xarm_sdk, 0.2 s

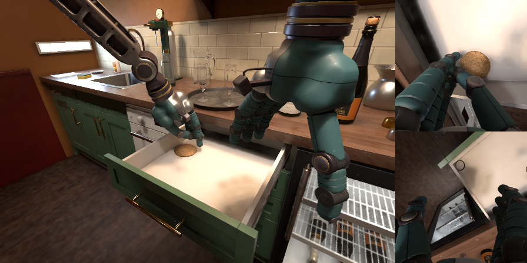R 721 -291 206, 4 6 -100, 57 82 8, 202, tips 0 -119 232, 37 117 235, 0 117 235, -37 117 235. L 914 97 52, 41 -14 -90, -85 32 -43, 0, tips 0 -27 228, 37 -14 248, 0 -51 253, -37 -14 248. Camera 363 -344 445, 72 52 -45, 57 -82 -3
right.set_servo_cartesian([720.5, -291.4, 206.4, 175.6, 0.0, 144.9])
right.set_gripper_position(850)
right.move_thumb(0.0, -119.4, 232.1)
right.move_index(36.8, 116.5, 234.7)
right.move_middle(0.0, 116.5, 234.7)
right.move_ring(-36.8, 116.5, 234.7)
left.set_servo_cartesian([913.8, 97.3, 51.7, -154.6, 0.7, -110.3])
left.set_gripper_position(0)
left.move_thumb(0.0, -27.2, 228.2)
left.move_index(36.8, -14.4, 248.3)
left.move_middle(0.0, -50.7, 252.6)
left.move_ring(-36.8, -14.4, 248.3)

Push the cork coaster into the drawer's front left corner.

right.set_servo_cartesian([720.3, -291.3, 206.9, 175.6, 0.0, 144.9])
right.move_thumb(0.0, -119.0, 232.1)
right.move_index(36.8, 116.3, 234.7)
right.move_middle(0.0, 116.3, 234.7)
right.move_ring(-36.8, 116.3, 234.7)
left.set_servo_cartesian([919.3, 95.8, 37.7, -154.1, 0.7, -110.3])
left.move_thumb(0.0, -56.2, 204.2)
left.move_index(36.9, -14.5, 248.3)
left.move_middle(0.0, -32.7, 251.7)
left.move_ring(-36.9, -14.5, 248.3)
